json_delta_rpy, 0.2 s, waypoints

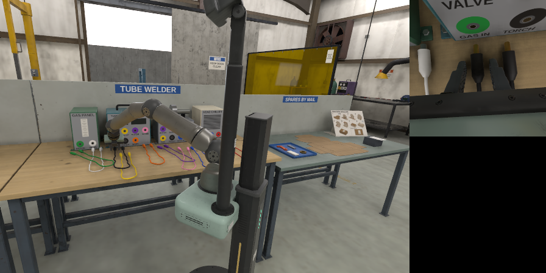R 819 -75 16, 44 -36 -82, -63 -78 0, 36. Base. Camera -348 832 530, 46 -84 -28, -87 -49 5

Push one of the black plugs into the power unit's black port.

{"arm": {"position": {"x": 0.4, "y": 0.1, "z": 0.9}, "rotation": {"roll": 0.0, "pitch": 0.0, "yaw": 0.5}, "grip": 0.00}, "base": {"forward": -0.5, "left": 0.3, "turn_left": 0.0}}
